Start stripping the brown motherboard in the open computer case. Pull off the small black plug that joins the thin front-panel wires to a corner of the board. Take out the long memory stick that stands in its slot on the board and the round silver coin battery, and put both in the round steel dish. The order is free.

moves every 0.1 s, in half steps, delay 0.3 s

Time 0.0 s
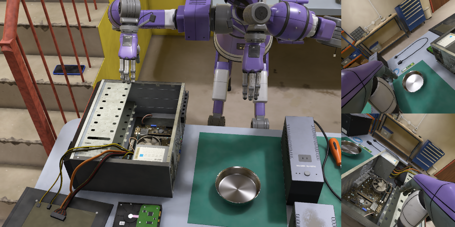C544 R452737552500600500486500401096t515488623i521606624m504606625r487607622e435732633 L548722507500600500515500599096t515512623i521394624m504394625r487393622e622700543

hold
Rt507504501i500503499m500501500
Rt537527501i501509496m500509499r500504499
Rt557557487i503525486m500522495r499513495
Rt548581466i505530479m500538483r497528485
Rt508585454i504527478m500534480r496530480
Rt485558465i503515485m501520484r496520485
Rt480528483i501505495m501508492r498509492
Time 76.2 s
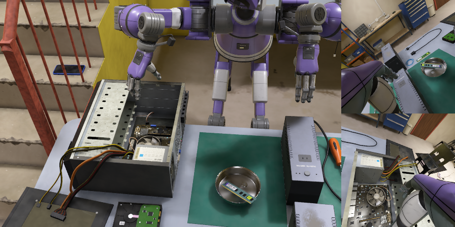C544 R466732524515598515431521431096t516491624i521606624m504603626r488600623e445709597 L588722502500600500515500599096t515512623i521394624m504394625r487393622e653709553

Rt505502501i500502499
Rt534523501i501508497m500509499r500503499
Rt557554489i503523487m500522494r498513495
Rt551579468i505529480m500535485r497526487
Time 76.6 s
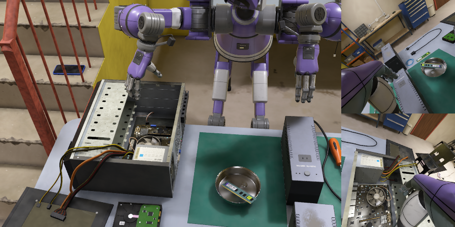C544 R466732524515598515431521431096t515488623i521606624m504606625r488607621e445709597 L588722502500600500515500599096t515512623i521394624m504394625r487393622e653709553

Rt513586454i504525479m500531484r496527484
Rt485563463m500520487r497523482
Rt479533480i501507492m500511490r498513488
Rt489509496i501502498m500504496
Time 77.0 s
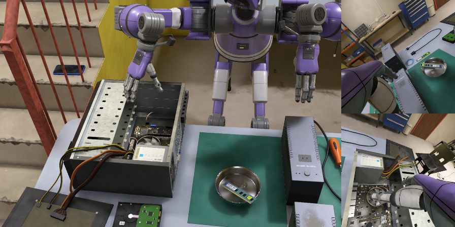C544 R466732524515598515431521431054t580570594i525636605m504642612r485632609e445709597 L588722502500600500515500599096t515512623i521394624m504394625r487393622e653709553

Rt494499505i502493508m500477516r500492507
Rt493489513i502485514m501419518r502451524
Rt485483516i502474519m501394477r506405503
Rt476482512m501424440r507409454
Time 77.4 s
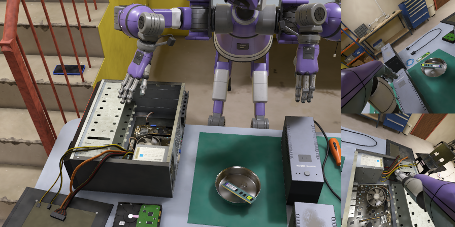C544 R466732524515598515431521431027t559601577i527640600m504645610r483642600e445709597 L588722502500600500515500599096t515512623i521394624m504394625r487393622e653709553

Rt481489507r505450439
Rt491493502i500493504
Rt498497501i500495503m500501494r500501488
Rt500497500r500501496
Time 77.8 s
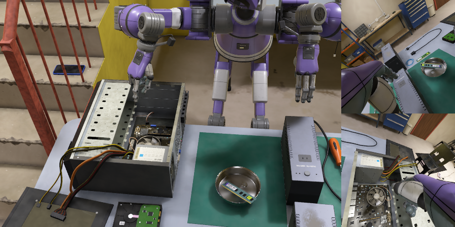C544 R466732524515598515431521431000t535582594i529615619m505540570r490536571e445709597 L588722502500600500515500599096t515512623i521394624m504394625r487393622e653709553

R501506502501502502500m500500499
R502514503501506502500t499499500i500499500
R505528506502512503500
R507542510502520503500
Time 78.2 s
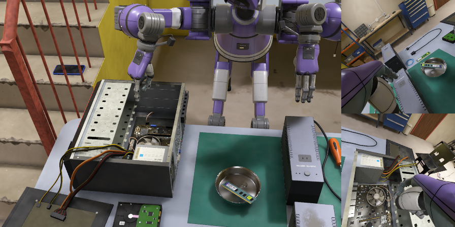C544 R466733524515598515431521431000t533578595i529610622m505540564r490538559e445709597 L588722502500600500515500599096t515512623i521394624m504394625r487393622e653709553

R508560514504526505500
R509574518505532504500t501500500
R506584521505530504500e492522503
R501590524505524504500e490524507
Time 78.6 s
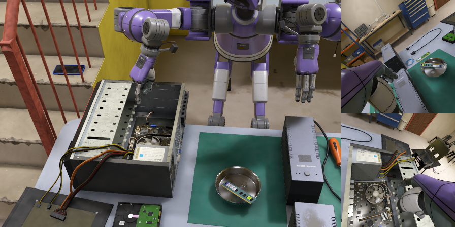C544 R468741526514598515422520441000t532578595i529610621m505540564r490538558e444711596 L588722502500600500515500599096t515512623i521394624m504394625r487393622e653709553

R492596529504516499500e487532515
R486600531505510496500e481538527
R480598530504504495500
R480590526
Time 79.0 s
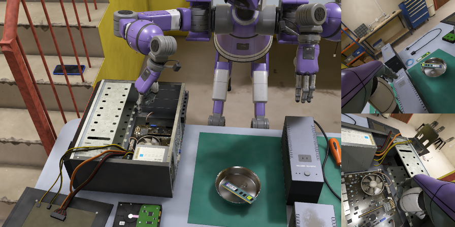C544 R468759531515598515413521456000t533578595i529610621m505540564r490538558e442717598 L588722502500600500515500599096t515512623i521394624m504394625r487393622e653709553

R480578520
R484560512
R489542506502500499500
R493526500
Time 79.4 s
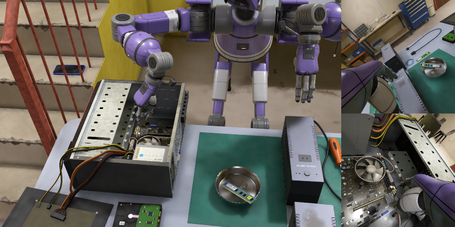C544 R464776536518597517412523458000t533578595i529610621m505540564r490538558e439723603 L588722502500600500515500599096t515512623i521394624m504394625r487393622e653709553

R496514498
R498510497
R499506496
R500502493
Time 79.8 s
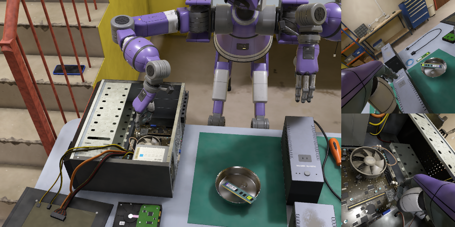C544 R462784537518597518412524458000t533578595i529610621m505540564r490538558e438727605 L588722502500600500515500599096t515512623i521394624m504394625r487393622e653709552

R500500490
R500498490
R498498491
R498496491
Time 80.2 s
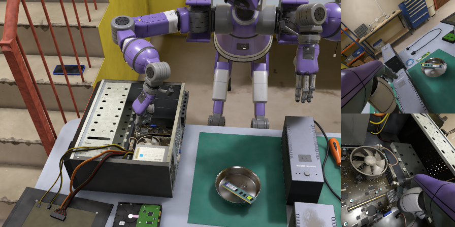C544 R462785535518597518412524458000t533578595i529610621m505540564r490538558e439727604 L588722502500600500515500599096t515512623i521394624m504394625r487393622e653709552

R499494496
R500488500
R501488504i501502499
hold
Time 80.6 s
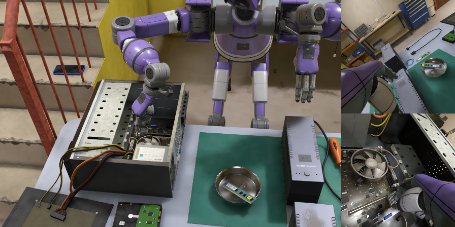C544 R462785534518597518412524458000t533578595i528608622m505540564r490538558e439727603 L588722502500600500515500599096t515512623i521394624m504394625r487393622e653709552

hold
hold
R503492500
R504482499
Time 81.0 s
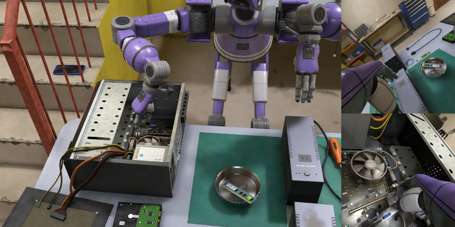C544 R462783534518597517412524458000t533578595i529610621m505540564r490538558e439726603 L588722502500600500515500599096t515512623i521394624m504394625r487393622e653709552

R512462496499500498500e502482493
R517444492e509474488
R520420487497498500500e511464484
R521410484498496501500e515466476
R517400482497490500500e512466483
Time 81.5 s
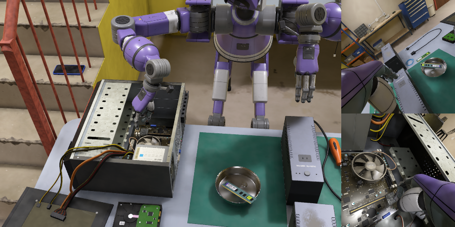C544 R464778534519597517413524458000t533578595i529610621m505540564r490538558e440723602 L588722502500600500515500599096t515512623i521394624m504394625r487393622e653709553

R512394483497484500500e511464489
R503394485496476498500
R497400487494470499500
R494410489493468498500
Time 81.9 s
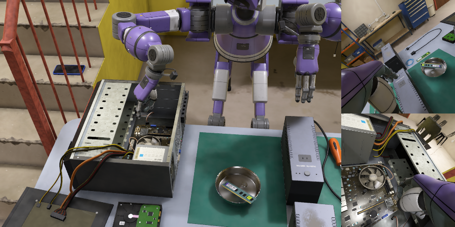C544 R467759531518597516415524453000t533578595i529610621m505540564r490538558e442716599 L588722502500600500515500599096t515512623i521394624m504394625r487393622e653709553

R495426494494472499500
R496446495494480499500
R496464495497488500500
R498482497
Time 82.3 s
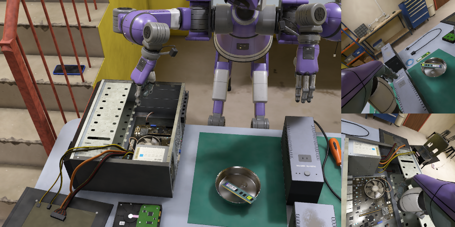C544 R467739528516597516426522436000t533578595i529610621m505540564r490538558e443711599 L588722502500600500515500599096t515512623i521394624m504394625r487393622e653709553

R499494498500498500500
hold
hold
hold
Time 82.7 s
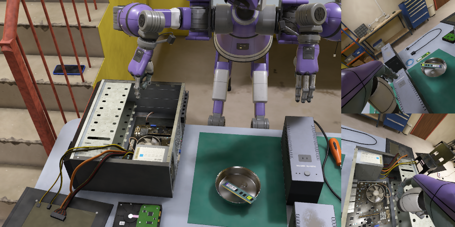C544 R466733527515598515431521430000t533578595i529610621m505540564r490538558e444710599 L588722502500600500515500599096t515512623i521394624m504394625r487393622e653709553

Rt499494507i499499501m500499504r500499501
Rt497472524i496497502m500501525r500496514
Rt490436531i494494503m499526552r499508545
Rt485429521i494496502m499559553r497547560
Rt486442504i496496502m499556532r498565545
Rt491468496r498557515
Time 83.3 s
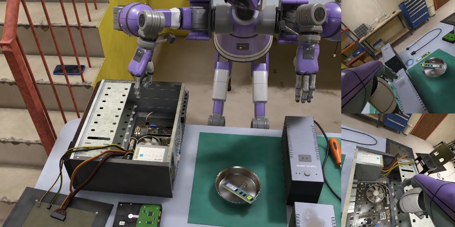C544 R466733527515598515432521430000t532569605i527609622m505538573r490536562e444710599 L588722502500600500515500599096t515512623i521394624m504394625r487393622e653709553

Rt496485496i499500500m500516499
Rm500510499r500512498
Rt500497499
Ri500501500
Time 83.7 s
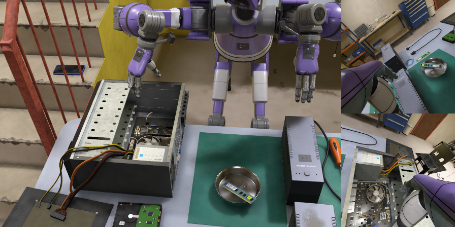C544 R466733527515598515432521430094t516492624i521604625m504598626r487600623e444710599 L588722502500600500515500599096t515512623i521394624m504394625r487393622e653709553

hold
hold
hold
hold
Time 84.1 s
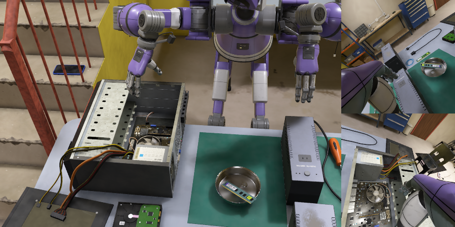C544 R466733527515598515432521430096t515488623i521606624m504606625r488607622e444710599 L588722502500600500515500599096t515512623i521394624m504394625r487393622e653709553

hold
hold
hold
hold
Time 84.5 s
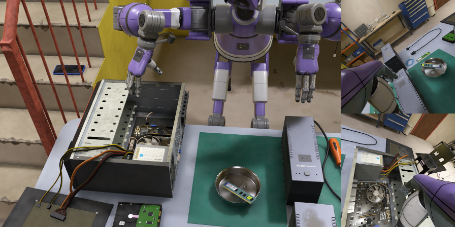C544 R466733527515598515432521430096t515487623i521606624m504606625r488607622e444710599 L588722502500600500515500599096t515512623i521394624m504394625r487393622e653709553

hold
hold
hold
hold
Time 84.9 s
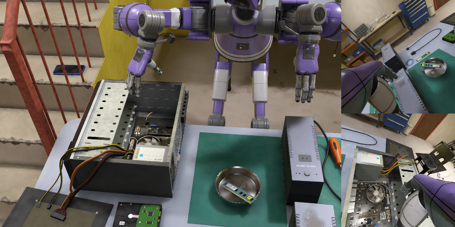C544 R466733527515598515432521430096t515487623i521606624m504606625r488607622e444710599 L588722502500600500515500599096t515512623i521394624m504394625r487393622e653709553

done
